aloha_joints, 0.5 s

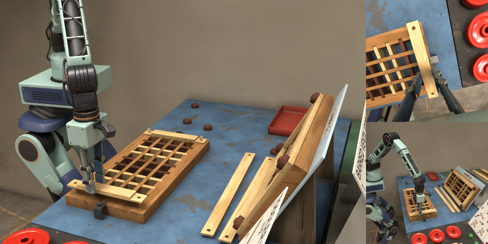R joints 53 43 -2 99 2 38 -49, 328 -418 79, 0 0 -100, -12 -99 0, 31. Torso joints 356. Base. Camera 871 -1296 658, -29 88 -38, 95 30 -3
[0.933, 0.745, -0.026, 1.726, 0.030, 0.671, -0.859, 0.23, 0.356, 0.000, 0.000, 0.000]

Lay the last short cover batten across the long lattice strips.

[0.934, 0.755, -0.026, 1.726, 0.031, 0.660, -0.860, 0.00, 0.356, 0.000, 0.000, 0.000]
